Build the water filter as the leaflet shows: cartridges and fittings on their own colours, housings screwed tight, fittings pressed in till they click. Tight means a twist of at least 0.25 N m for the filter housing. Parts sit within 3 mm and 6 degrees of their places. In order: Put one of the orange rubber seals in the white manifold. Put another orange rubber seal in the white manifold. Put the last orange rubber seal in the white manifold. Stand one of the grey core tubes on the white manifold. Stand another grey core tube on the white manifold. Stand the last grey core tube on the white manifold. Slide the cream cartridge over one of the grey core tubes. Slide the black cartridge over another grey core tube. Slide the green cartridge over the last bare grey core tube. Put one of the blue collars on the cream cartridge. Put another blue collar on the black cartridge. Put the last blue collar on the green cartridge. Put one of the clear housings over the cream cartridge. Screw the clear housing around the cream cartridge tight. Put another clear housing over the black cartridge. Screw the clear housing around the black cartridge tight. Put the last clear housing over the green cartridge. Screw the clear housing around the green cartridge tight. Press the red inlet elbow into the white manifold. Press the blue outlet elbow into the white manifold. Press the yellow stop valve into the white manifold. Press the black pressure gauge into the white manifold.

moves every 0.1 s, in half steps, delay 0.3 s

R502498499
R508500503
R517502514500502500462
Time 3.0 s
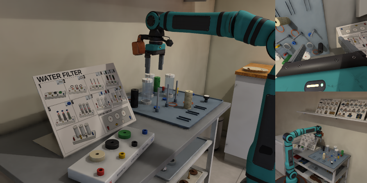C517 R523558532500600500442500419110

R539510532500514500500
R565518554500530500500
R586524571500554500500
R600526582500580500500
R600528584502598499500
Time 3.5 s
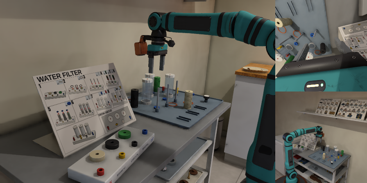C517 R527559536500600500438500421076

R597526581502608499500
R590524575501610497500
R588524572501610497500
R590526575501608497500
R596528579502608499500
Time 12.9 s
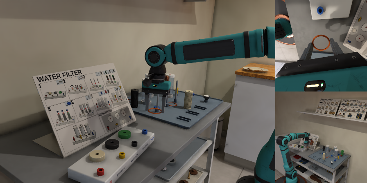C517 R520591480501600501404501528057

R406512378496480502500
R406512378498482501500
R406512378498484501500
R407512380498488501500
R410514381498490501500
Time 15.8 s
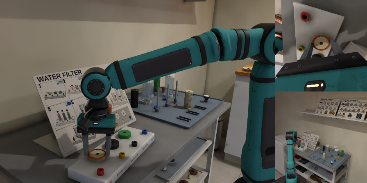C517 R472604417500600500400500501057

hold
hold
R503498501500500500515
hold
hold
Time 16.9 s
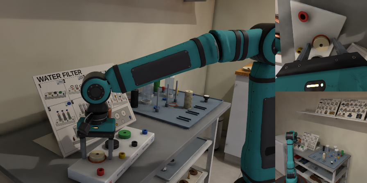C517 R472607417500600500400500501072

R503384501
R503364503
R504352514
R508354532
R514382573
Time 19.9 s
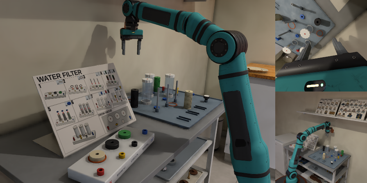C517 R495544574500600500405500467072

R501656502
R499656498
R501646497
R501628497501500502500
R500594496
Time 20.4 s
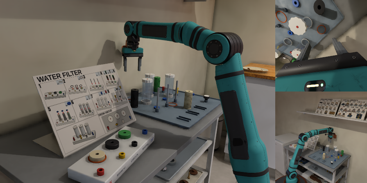C517 R496573585501600500406501467072

R501560497
R501528497
hold
hold
hold
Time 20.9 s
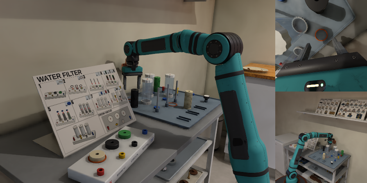C517 R496597585500600500406500467072

hold
hold
R498498496
R497496495
hold
R500496496
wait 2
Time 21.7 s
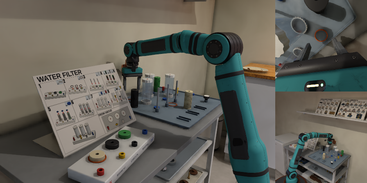C517 R496598585500600500406500467072

R501508497
R501522497
R502546499
R500562500
R502568499
R501560497
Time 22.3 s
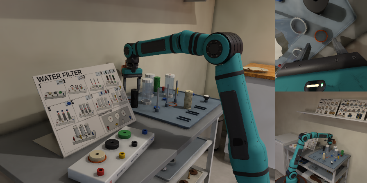C517 R496599584500600500406500467072

R501540497
R501522497
R501508497
hold
hold
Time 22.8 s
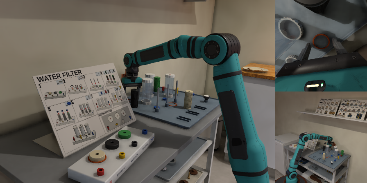C517 R496613585500600500406500467072

R499496498500500500479
hold
hold
R501498497
R501496497
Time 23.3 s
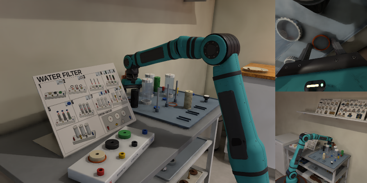C517 R496614585500600500406500467058

R501488497
R501478497
R501462497
R501450497
R500452500
R499462498
R499480498
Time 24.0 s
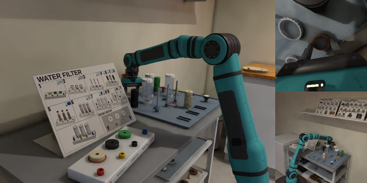C517 R496611584500600500406500467058

R501490497
hold
hold
hold
R499482498
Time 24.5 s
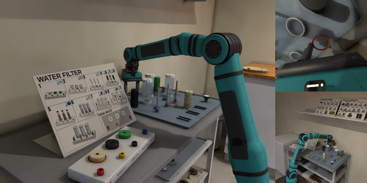C517 R496604585500600500406500467058

R499464498
R501428497
R501400497
R501368497
R500354491
R496352469500498500500
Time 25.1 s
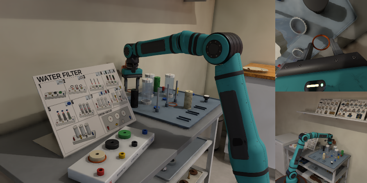C517 R496597585500600500406500467058

R495364436
R488392398
R486422370500498500500
R485450353
R486470346
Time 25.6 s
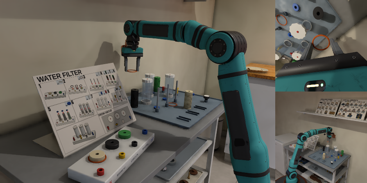C517 R495566578500600500406500466058

R485486344497498499500
R484494342
R482500343498496501500
R483502340
R483504340500496500500
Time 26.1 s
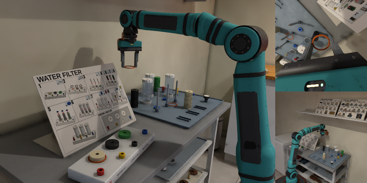C517 R492557545500600501406501465058

R484504342
R482504343498496501500
R484504342
R484502342498496501500
R484504342
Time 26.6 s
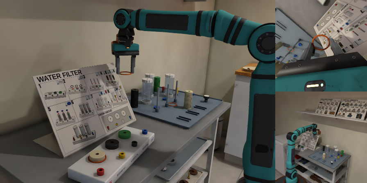C517 R489558509501600501407501463058

R483508345
R483514345498498501500
R486522346
R485536348498498501500
R485558357498498501500
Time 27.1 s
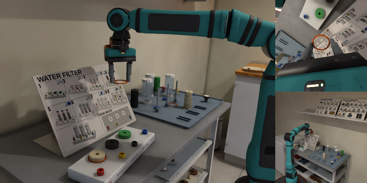C517 R485559473500600501408501461058

R488582373
R492612407
R495632443
R499636474
R500626491498498501500
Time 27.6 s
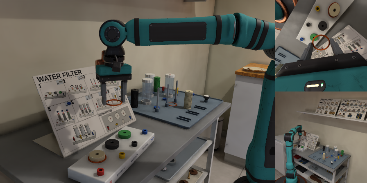C517 R482571441500600501409501459058

R503592501
R503560501
R503528501
hold
hold
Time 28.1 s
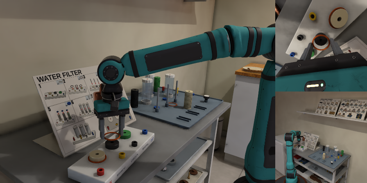C517 R481598436500600500409501458058

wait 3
R503496503
hold
hold
R503498501
hold
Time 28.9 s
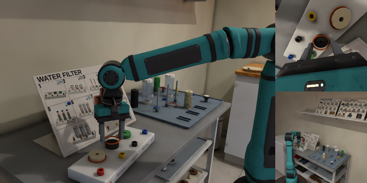C517 R481601436500600500409500458058

hold
R503502501
R504508500
R504512498
R502512499
R503512501
R503512501
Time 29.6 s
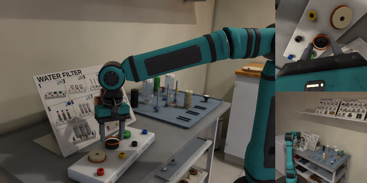C517 R482602437500600500409500458058

R503514501
R502514499
R503510501
hold
hold
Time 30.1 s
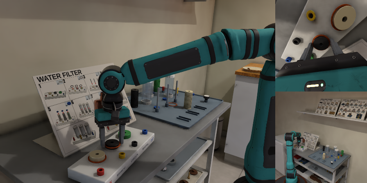C517 R482606436500600500409500458058

hold
R502498499500500500515
hold
hold
hold
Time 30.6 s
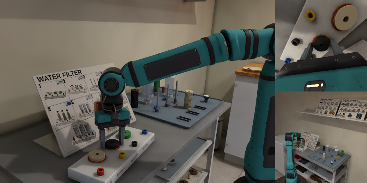C517 R482607436500600500409500458058

R503496501
R503484501
R503470503
R507446510
R515432524500502500500
R533426553500504500500
R550432585500508500500
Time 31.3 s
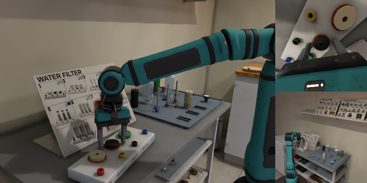C517 R482605436500600500409500458073

R563444612500512500500
R571456624500518500500
R575466628502524499500
R576472630502530499500
R576476630502534499500
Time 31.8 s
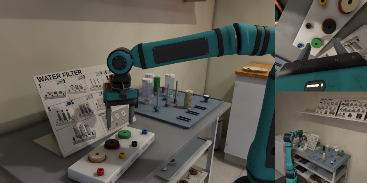C517 R489590450500600500407500462073

R575478633502538499500
R575480633502540499500
R575480633502544499500
R577480632502546499500
R577480632502546499500
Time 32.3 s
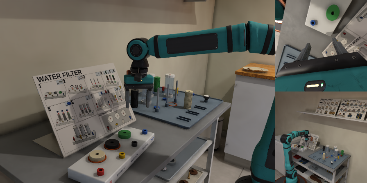C517 R505584480500600499401500485073

R575480633504546498500
R575482633503544497500
R575482633503544497500
R577482632502542499500
R575482633502540499500
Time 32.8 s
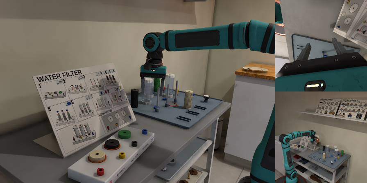C517 R522579510499600499402499520073

R575486633502536499500
R575494633501532497500
R575506633501530497500
R573524629502524499500
R568542623502518499500
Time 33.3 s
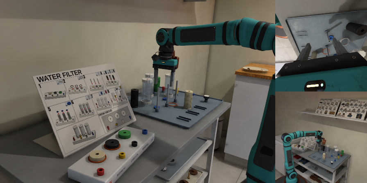C517 R538576540499600499413500550073

R555566596502510499500
R540580567
R521572536504502498500
R509554515
R503526503
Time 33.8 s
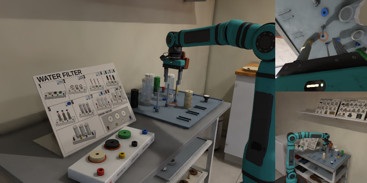C517 R553582568500600499423500564073

R501510497
hold
hold
hold
hold
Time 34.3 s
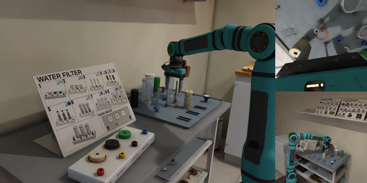C517 R556593573500600500424500565073

hold
R500498496
hold
hold
R498496496
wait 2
R501506497
R501516497
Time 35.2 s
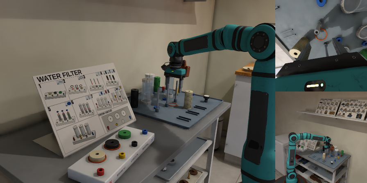C517 R556594573500600500424500565073

R501536497
R502554499
R502570499
R502574499
R501564497
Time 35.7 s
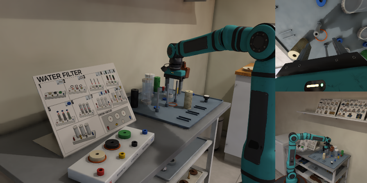C517 R556596573500600500424500565073

R501548497
R501528497
R501516497
hold
hold
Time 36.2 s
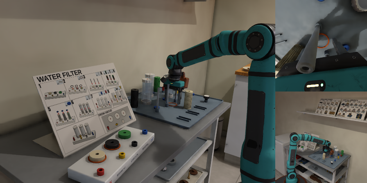C517 R556612573500600500424500565073

hold
R501498497500500500479
hold
hold
hold
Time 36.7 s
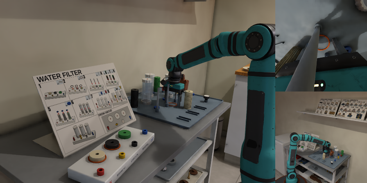C517 R556614573500600500424500565073

R501492497
R501484497500500500493
R499470498500500500504
R499454498
R501450497
R501456497
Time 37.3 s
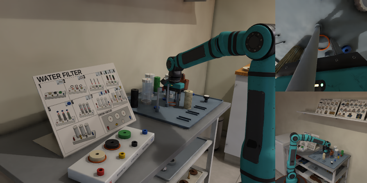C517 R556613573500600500424500565058

R501472497
hold
hold
hold
R501482497
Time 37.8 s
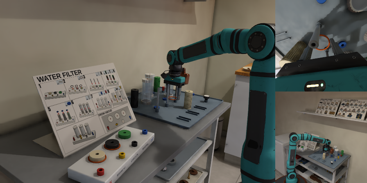C517 R556605573500600500424500565058

R501462497
R501426497
R497398495
R491376480
R478374457
R456404419500498500500
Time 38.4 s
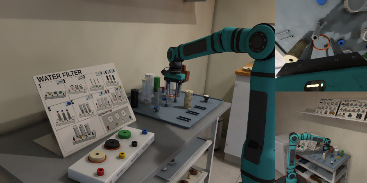C517 R556599573500600500424500565058

R436442386500494500500
R426478364500488500500
R424496359498484501500
R424504359498482501500
R421504358498478501500
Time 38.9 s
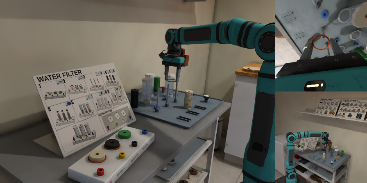C517 R549576561501600501423500564058

R421504358498476501500
R421504358498474501500
R422506360499474503500
R423506357499472503500
R423506357496472502500
